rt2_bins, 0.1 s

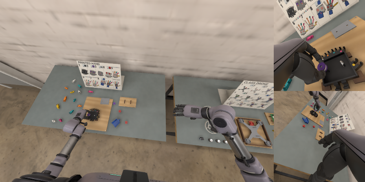R 340 -300 299, 0 0 -100, 18 98 0, 96, tips 15 -12 123, 26 105 124, 5 106 125, -16 106 122, -40 102 103. L 297 480 59, 3 0 -100, -98 -20 -3, 5, tips 14 -33 124, 22 -62 125, 5 -45 63, -12 -43 56, -28 -40 50. Base. Camera 218 6 944, 39 4 -92, 11 -99 0

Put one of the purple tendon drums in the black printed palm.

0 128 128 128 128 128 128 0 128 128 128 128 128 128 128 128 128 128 128 128 128 128 128 128 128 126 128 127 128 255 128 128 128 128 128 128 128 128 128 128 128 128 128 128 128 128 128 128
